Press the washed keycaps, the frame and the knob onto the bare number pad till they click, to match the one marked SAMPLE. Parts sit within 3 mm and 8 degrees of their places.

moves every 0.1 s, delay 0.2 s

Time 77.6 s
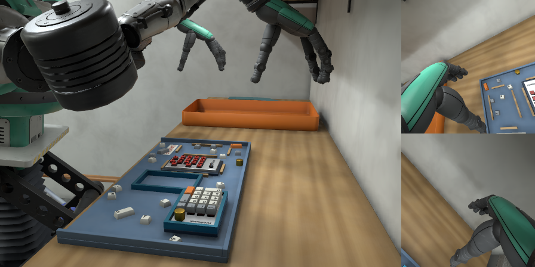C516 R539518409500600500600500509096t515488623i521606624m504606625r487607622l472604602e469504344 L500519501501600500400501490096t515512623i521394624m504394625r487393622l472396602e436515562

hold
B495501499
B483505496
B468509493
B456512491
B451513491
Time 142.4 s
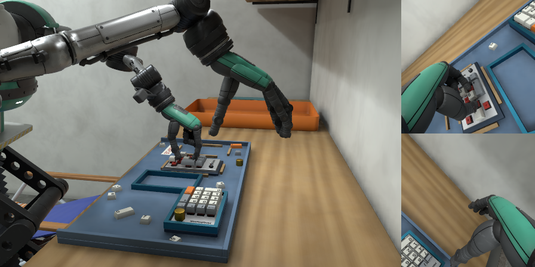C516 R520539395500600500600500506096t515488623i521606624m504606625r487607622l472604602e431511341 L491573464501600500401501516016t515475624i515431625m507455565r490458558l478460553e433514547

L498488501501500505500t500501501i500502501m500500502r500501503l500501504
L493491502501500507500t500499500i500504500m500500502r500500502l500500502
L489496503501500507500t500498500i500503500r500500502
L489499504501500505500t500498500m500500502r500499502
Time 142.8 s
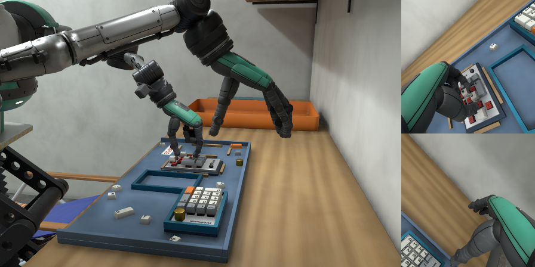C516 R520539395500600500600500506096t515488623i521606624m504606625r487607622l472604602e431511341 L490570464497600502401497516019t515477624i515429625m506455571r490461563l479461559e433513547

L493503503501500503500
L497508501
L499511500500500501500m500501501
L500511500
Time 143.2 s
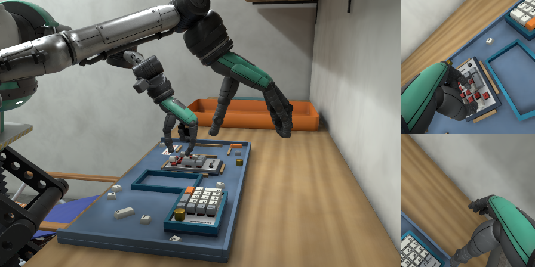C516 R520539395500600500600500506096t515488623i521606624m504606625r487607622l472604602e431511341 L486570465490599503402489516016t515475624i515432625m506456573r490460566l478461560e433512547

L498513500
Lm500500501
L497511501i500497501
Li500496502
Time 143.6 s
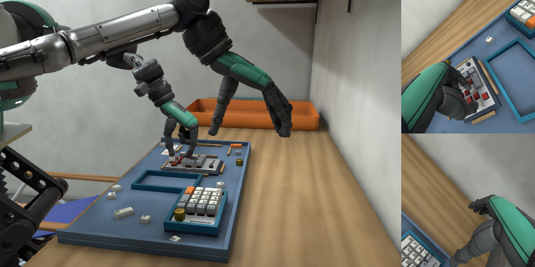C516 R520539395500600500600500506096t515488623i521606624m504606625r487607622l472604602e431511341 L487572465491600502402491516014t515475625i515435624m506457574r490460566l478461560e433513547

hold
L496506501t500497499i500498501
L497498501t500499500e502495499
L500493497501499502500t500499500
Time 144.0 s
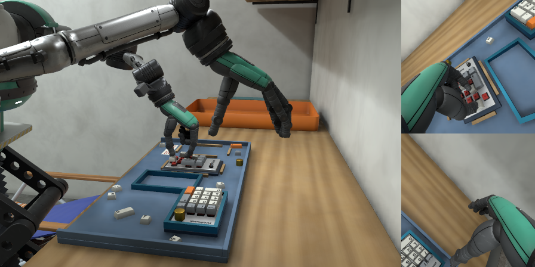C516 R520539395500600500600500506096t515488623i521606624m504606625r487607622l472604602e431511341 L487572465491600502402491516013t515475625i515435625m506457574r490460566l478461560e433513547

L506490491500496500500
L515492480500492498500
L525496468500488497500
L532500460500485496500
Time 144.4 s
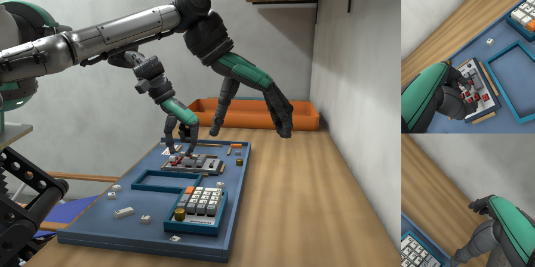C516 R520539395500600500600500506096t515488623i521606624m504606625r487607622l472604602e431511341 L487569464490599502401489514013t515473624i515433625m506457574r490460566l478461560e434512546

L535504456500484495500e521503442
L533507457500484494500e516503440
L530508462500485494500e510504442
L523509470500488495500
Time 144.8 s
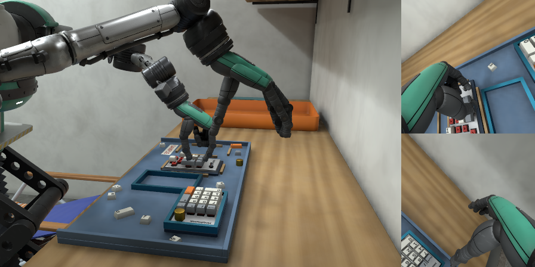C516 R520539394500600500600500505096t515488623i521606624m504606625r487607622l472604602e431511341 L500569449494600501400494494013t515473624i515433625m506457574r490460566l478461560e444513526

L515509481501493496500
L507507491500496498500
L503504497
hold
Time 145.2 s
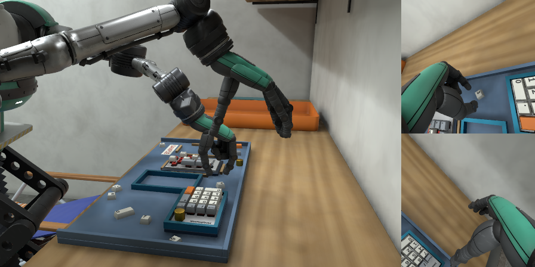C516 R520539394500600500600500506096t515488623i521606624m504606625r487607622l472604602e431511341 L511573436500600501403500477013t515473624i515433625m506457574r490460566l478461560e447515506

hold
hold
L500504500
L500508500
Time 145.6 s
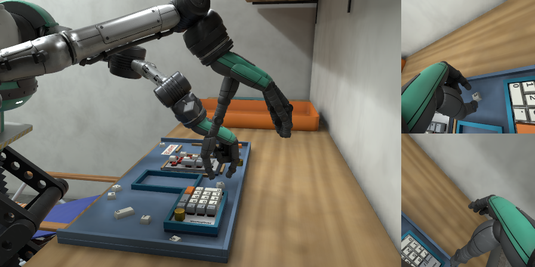C516 R520539395500600500600500506096t515488623i521606624m504606625r487607622l472604602e431511341 L511574435501600500403501475013t515473624i515433625m506457574r490460566l478461560e447516504

L499510500
L500508500t500498500i500502500
L500506500t500495500i500504500
L500504500i500504500
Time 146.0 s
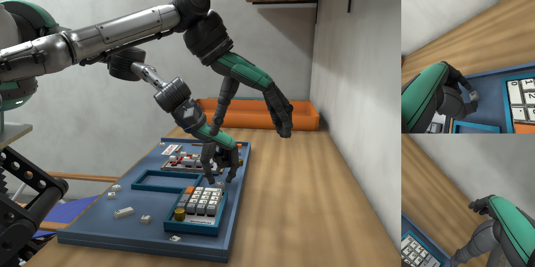C516 R520539395500600500600500506096t515488623i521606624m504606625r487607622l472604602e431511341 L511577435501600500403501475013t515473624i515433625m506457574r490460566l478461560e446517504

L499502500t500496500i500505500
Lt500496500i500505500
Lt500496500i500505500
Lt500498500i500501500
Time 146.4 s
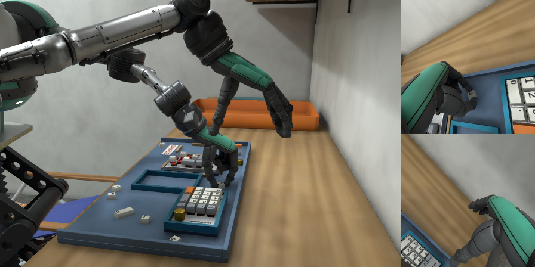C516 R520539394500600500600500506096t515488623i521606624m504606625r487607622l472604602e431511341 L511579435501600500403501475005t515468624i516438625m506457574r490460566l478461560e446518504

Lt500496498i501505498m500500499
Lt501490496i502510496m500500497r500500497l500500497
L500499501t501486495i502514495l501500497
L498496503501497499500m500500497r500500497
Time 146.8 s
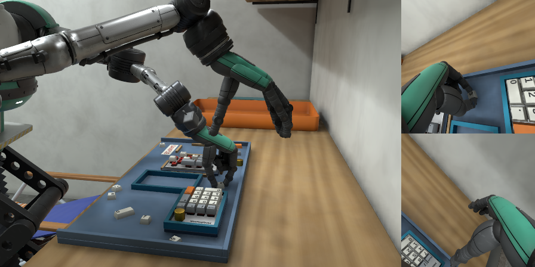C516 R520539394500600500600500506096t515488623i521606624m504606625r487607622l472604602e431511341 L511579435501600500403501475003t515467624i516440625m506456574r490460566l478461560e446518504

L495491506501494499500m500500497r500500497l501499498
L490487512500487500500m500500497l501500498
L485485520500479500500t502487496i502512496m500500497r500500497l500500498
L478484527500471500500m500500497r500500497l500500498e501496509
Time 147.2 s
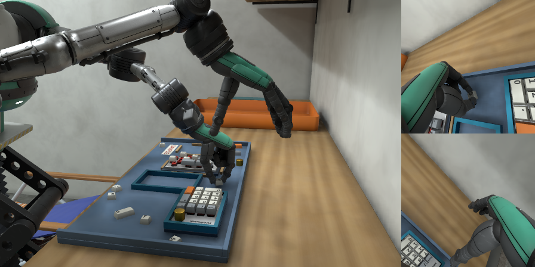C516 R520539394500600500600500506096t515488623i521606624m504606625r487607622l472604602e431511341 L510576437502600501405502469002t515466624i516442625m506456570r490460562l479460556e446518504

L473484533500465501500e500498510
L470485537500461501500m500500497r500499497l500499498e500498511
L469488539501459501500e501491511
L471492537501461501500m500500497l500499498e503484511
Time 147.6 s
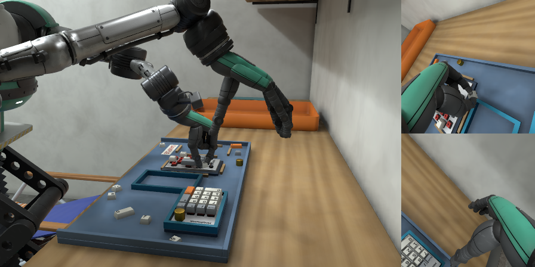C516 R520539394500600500600500506096t515488623i521606624m504606625r487607622l472604602e431511341 L500570449502600500428501431002t515466624i516441625m506456567r490460559l479460554e446517509

L474496532501465501500e503478511
L481503523501475501500m500499498r499499499l500499499e502484508
L489506514501485501500e500493504
L495506507
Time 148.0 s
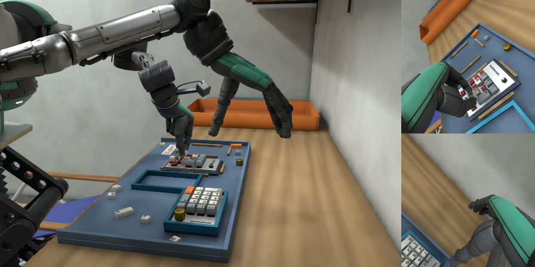C516 R520539395500600500600500506096t515488623i521606624m504606625r487607622l472604602e431511341 L488567463502600500472501404002t515466624i516441625m507456564r490459557l478459552e447511515

L498502502r500498499
hold
hold
L500502500500498501500
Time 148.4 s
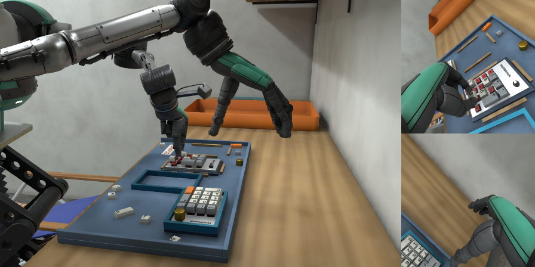C516 R520539394500600500600500506096t515488623i521606624m504606625r487607622l472604602e431511341 L486569465502600501481501402002t515466624i516441625m507455563r490457556l478458551e447509516

L500505500e501497497
L500507500e501495498
L500507500t501490497i501509497e501495498
L499505500499499500500t500497499i500503499
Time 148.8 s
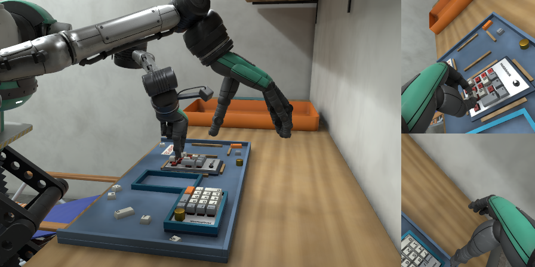C516 R520539395500600500600500506096t515488623i521606624m504606625r487607622l472604602e431511341 L486571465501600501482501402002t515466624i516441625m507455563r490457556l478458551e447509515

L500502500t500501500i500499500
L500501500500500500500t500501500i500499500
Lt500502500i500498500
Lt500502500i500498500
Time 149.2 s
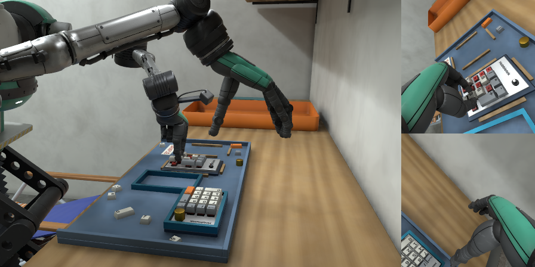C516 R520539394500600500600500506096t515488623i521606624m504606625r487607622l472604602e431511341 L486573465501600501483501401005t515467624i516440625m507455563r490457556l478458551e447508515

Lt500506500i499494500m500500502r500501501l500501501
Li499494500m500499504r500501502l500500503
Li499493500m500500505r500502506l500501504
Li500495500m500502507r500501504
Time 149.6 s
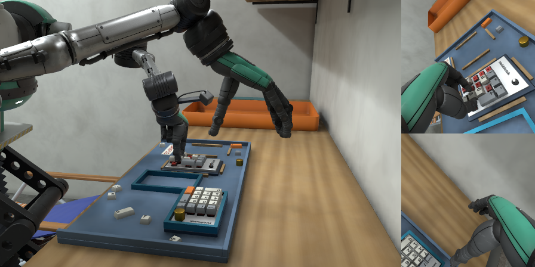C516 R520539394500600500600500506096t515488623i521606624m504606625r487607622l472604602e431511341 L486573465501600501483501401010t515471624i516437625m507455564r490458556l478459552e447508515

L500498500499500500500r500503504l501502505
L500492501497500500500i500500501m500501504r500501505l501502503e501493504
L499488500496500500500i500501500m500500502l501501503e501487507
L497490494494500501500m500500502r500499503e500488505
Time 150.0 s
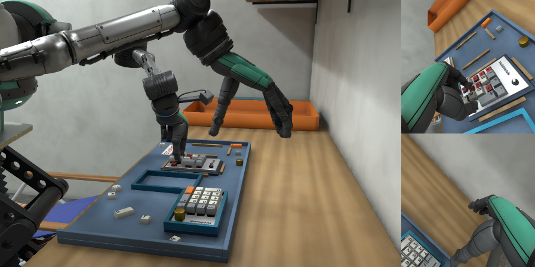C516 R520539394500600500600500506096t515488623i521606624m504606625r487607622l472604602e431511341 L486572465501600500483500401015t515474624i515431625m507457571r490460562l478460557e447508515

L496494489493500502500l500500501e500494502
L496498488494500501500l500500501e500499499
L497503491496500501500
L498507495
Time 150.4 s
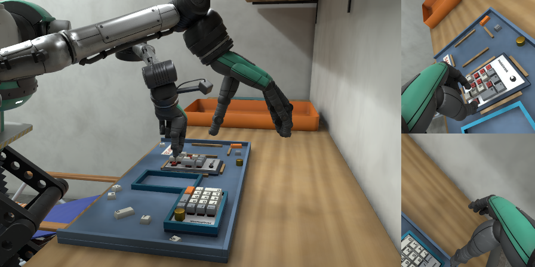C516 R520539395500600500600500506096t515488623i521606624m504606625r487607622l472604602e431511341 L485569462499600491483491402014t515474624i515432625m507457573r490460566l479461559e447504517

L499511499
L500511501
L500511501
L500511500
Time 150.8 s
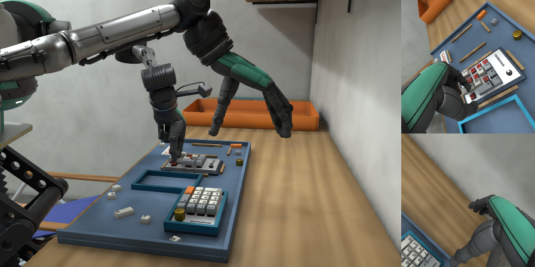C516 R520539395500600500600500506096t515488623i521606624m504606625r487607622l472604602e431511341 L484571460499599489483489402014t515474624i515433624m507457573r490460566l478461560e447506516

Li499497502
hold
Li499495503
L499507498t500505500i499488502
L499500498t500509500i500482502
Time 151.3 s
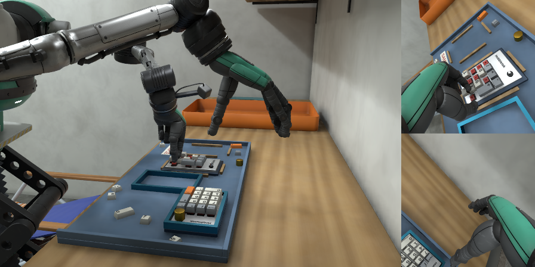C516 R520539395500600500600500506096t515488623i521606624m504606625r487607622l472604602e431511341 L485571461500600490483490402012t515474624i515436624m507457573r490460566l478461560e447506516

L501494500499501501500i500481501
L506493507499505501500i500483500
L512495514500511500500i500491499
L519497523501519500500i500503500
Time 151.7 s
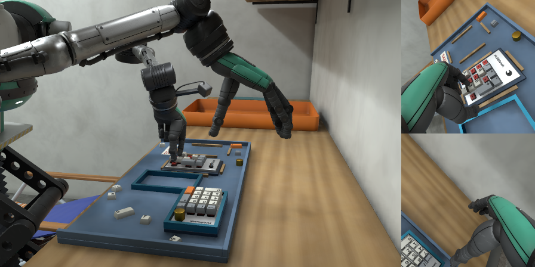C516 R520539394500600500600500505096t515488623i521606624m504606625r487607622l472604602e431511341 L485570460499599490481490402029t515482624i515419626m507457574r490460566l478461560e447506516

L526498531502525499500i500508500e494486528
L531499535502529498500i500508500e491485534
L533500537502531498500e489489535
L532501538502532498500i500502500e486492536
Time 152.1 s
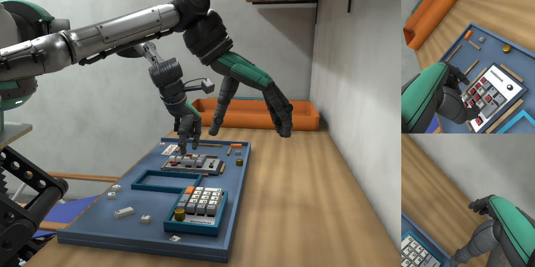C516 R520539394500600500600500506096t515488623i521606624m504606625r487607622l472604602e431511341 L494569471496600492453492412029t515483624i515421626m507457574r490460566l478461560e445502525

L532501538502532498500e483494536
L532501537501531497500e483497532
L532502537501531497500e482499530
L532503538501531497500e483501526
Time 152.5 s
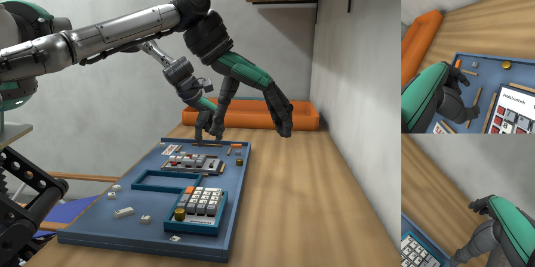C516 R520539395500600500600500506096t515488623i521606624m504606625r487607622l472604602e431511341 L507569488496600498418495442027t515483624i515424626m507457574r490460566l478461560e440498539

L531504537500530496500e485504522
L527506533499527497500e487506517
L522507527499522497500e494507509
L516506518499515498500
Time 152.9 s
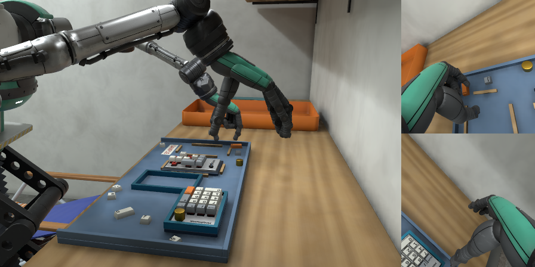C516 R520539395500600500600500506096t515488623i521606624m504606625r487607622l472604602e431511341 L521571503498600501401499484027t515483624i515424626m507457574r490460566l478461560e433498549

L509506510500508499500
L504502504500503499500
hold
L500500500
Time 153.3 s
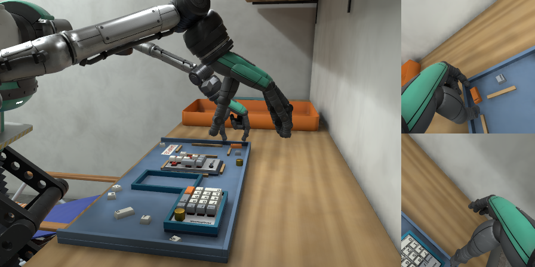C516 R520539395500600500600500506096t515488623i521606624m504606625r487607622l472604602e431511341 L526573510500600501400500503027t515483624i515424626m507457574r490460566l478461560e431500552

L500500500
L500501500
L500505500
L500509500
L500510500
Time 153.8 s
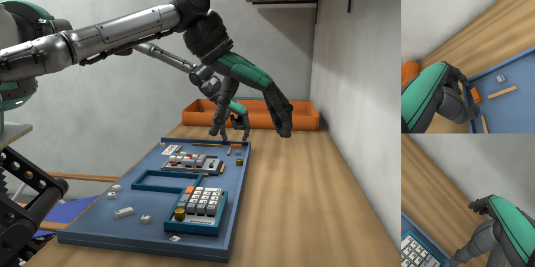C516 R520539395500600500600500506096t515488623i521606624m504606625r487607622l472604602e431511341 L526574510500600501400500503027t515483624i515424626m507457574r490460566l478461560e431501552

L500508500t500497500i500504500
L500506500t500496500i500505500
L500504500t500496500i500505500
Lt500496500i500505500
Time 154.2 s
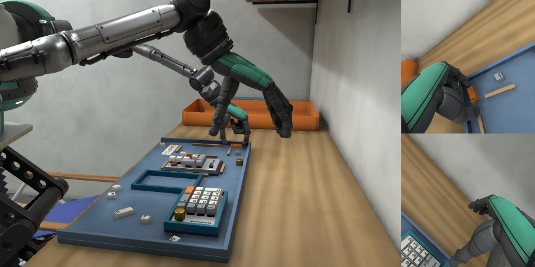C516 R520539395500600500600500506096t515488623i521606624m504606625r487607622l472604602e431511341 L527578510500600501400500503026t515482624i515425626m507457574r490460566l478461560e431502551

Lt500497500i500505500
Lt500497500i500506500
Lt500500501i500501499
Lt500496499i500505498
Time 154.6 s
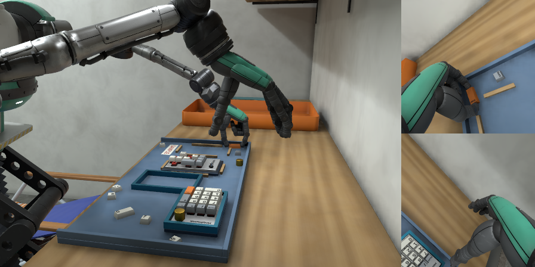C516 R520539395500600500600500506096t515488623i521606624m504606625r487607622l472604602e431511341 L527579510500600501400500503019t515478624i515430626m507457574r490460566l478461560e432503551

Lt500490498i501510497m500500497r500500497l500500498
L499498500500501500500t501485497i502514497l501500497
L498494498500504499500m500500497r500500497
L495489496500509499500t501486497i502514497m500500497r500500497l501499497
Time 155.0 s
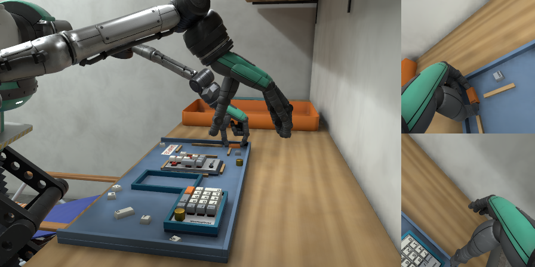C516 R520539395500600500600500506096t515488623i521606624m504606625r487607622l472604602e431511341 L527579510500600501400500503017t515477624i515432625m507457573r490460565l478461559e432503551

L491486491500519500500m500500497r500500497
L487486486500528500500m500500497r500500497l500500498
L483489482500536500500m500500497r500500497l500500498
L480491479500541501500
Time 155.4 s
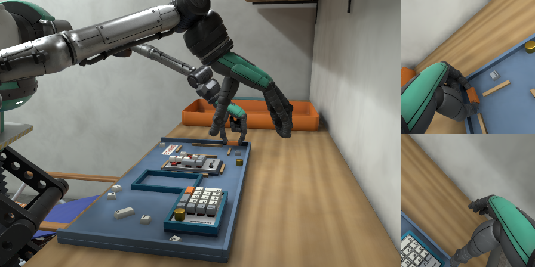C516 R520539395500600500600500506096t515488623i521606624m504606625r487607622l472604602e431511341 L525575508501600501402501518016t515476624i516433625m507457569r490460561l479460555e430502553

L479492477500545501500m500500497r500499498l500499498
L478492475499548500500e505512493
L477494474499550501500e510512486
L476495473500551501500m500499499r499499499l500499499e516511479
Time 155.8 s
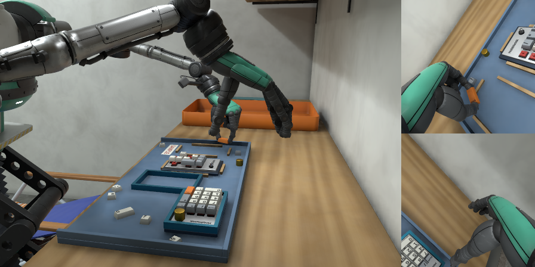C516 R520539395500600500600500506096t515488623i521606624m504606625r487607622l472604602e431511341 L517571500501600502428499569016t515476624i515433625m507457565r490460558l479460553e428504555

L475497473500552501500e519509473
L475496473499552501500e522506467
L475496472499552501500m500499499r500499499l500500499e522504462
L475498472500552501500e522502458
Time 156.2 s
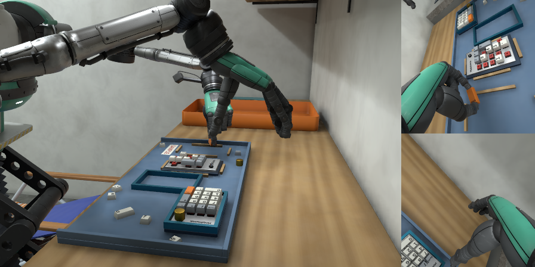C516 R520539395500600500600500506096t515488623i521606624m504606625r487607622l472604602e431511341 L507569488502600501494499600017t515476624i515433625m507456563r490458557l478459552e434508548

L475499473501552501500e520500455
L475499473501551501500e517499454
L475499472501551501500e513498454
L474500473501551501500e510497456
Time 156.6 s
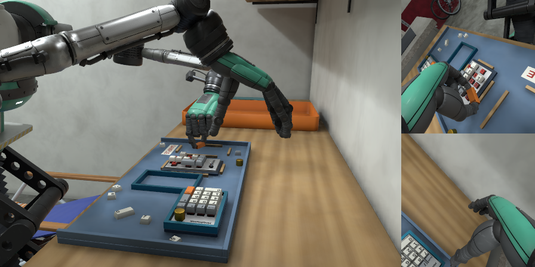C516 R520539395500600500600500506096t515488623i521606624m504606625r487607622l472604602e431511341 L497568477502600500564499577017t515476624i515433625m507455563r490458556l478459551e442509532

L476501475501548501500e507497461
L479501478501542501500e504497468
L484503484501531501500
L490503490501520500500
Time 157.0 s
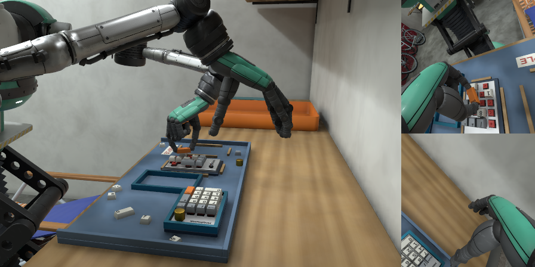C516 R520539394500600500600500506096t515488623i521606624m504606625r487607622l472604602e431511341 L487568466501600500599499514017t515476624i515433625m507455563r490458556l478459551e447508515

L495502495500510500500
hold
hold
L500502500
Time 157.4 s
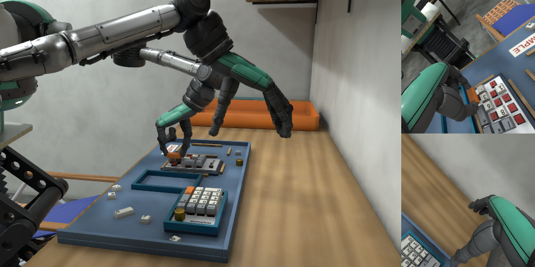C516 R520539394500600500600500506096t515488623i521606624m504606625r487607622l472604602e431511341 L482569461501600501598499481017t515476624i515433625m507455563r490458556l478459551e448508508

L500504500
L500505500
L499505500t501489498i501510498
L499504500t500496499i500504499
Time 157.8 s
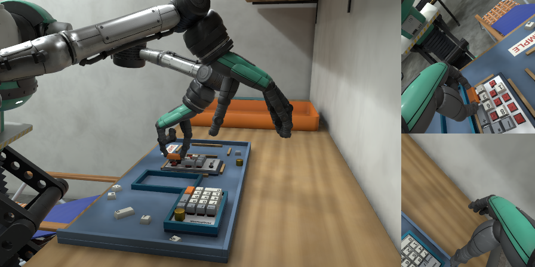C516 R520539395500600500600500506096t515488623i521606624m504606625r487607622l472604602e431511341 L482570461500600501598500481017t515476624i515433625m507455563r490458556l478459551e448508508

Lt500501500i500499500
L500501500t500502500
Lt500502500i500499500
Lt500503500i500498500
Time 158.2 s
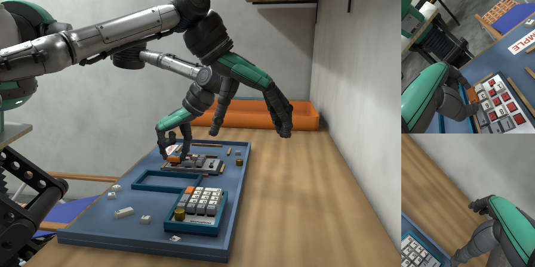C516 R520539394500600500600500506096t515488623i521606624m504606625r487607622l472604602e431511341 L482572461500600501598500481019t515477624i515431626m507455563r490458556l478459551e448509507

Lt500506500i500493500m500501502r500501501l500501501
Lt500509500i500492500m500501505r500503503
Lt500509500m500501506r500502506l501502505
Li500498500m500500506l501501504
L500498500500501499500t500504500m499500506l501502504
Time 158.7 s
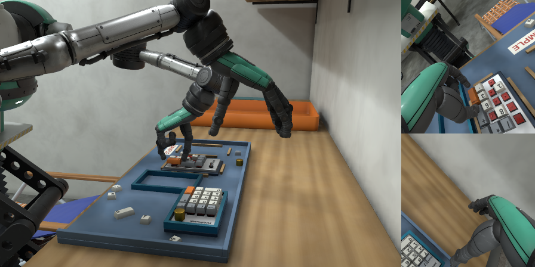C516 R520539394500600500600500506096t515488623i521606624m504606625r487607622l472604602e431511341 L482572461501600501598500481027t515482624i515425626m507456565r490459557l478459552e448509507

L499494500500501497500t500502500m499500505r500500502l501500504
L503492499499500495500t500501500r500500502
L512492497498500493500t500498500r500500502
L517495495498500493500t500496500r500500502l500500501
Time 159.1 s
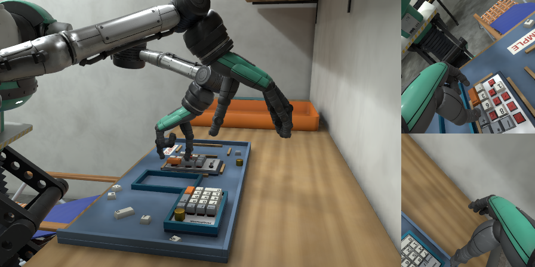C516 R520539394500600500600500506096t515488623i521606624m504606625r487607622l472604602e431511341 L482571461502600501598498480034t515489624i515423626m506456573r490460563l479461557e448509508

L516499495499500495500t500496500r500500502l500500501
L511504496500500497500t500497500
L505508498
L500511500
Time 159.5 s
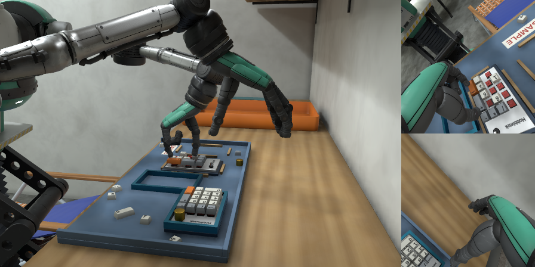C516 R520539395500600500600500506096t515488623i521606624m504606625r487607622l472604602e431511341 L488569459511599499597489480031t515486624i515423626m506456574r490460565l479461559e448507507

L499511501
L500513500
Li500498500
hold
